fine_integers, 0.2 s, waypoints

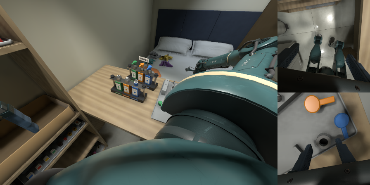R 179 -729 48, 1 0 -100, 3 -100 0, 54. L 334 112 331, 0 0 -100, 0 -100 0, 110. Base. Head -45 45. Camera 87 -57 545, 50 -50 -71, -71 -71 0
17935,-72933,4822,-31400,-473,-220,5401,33405,11237,33063,31393,4,29,11000,0,0,0,-7864,7840

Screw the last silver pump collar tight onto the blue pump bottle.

17935,-72932,2922,-31406,-479,-212,5401,33436,11215,33077,31396,4,26,11000,9,-7,1,-7841,7840
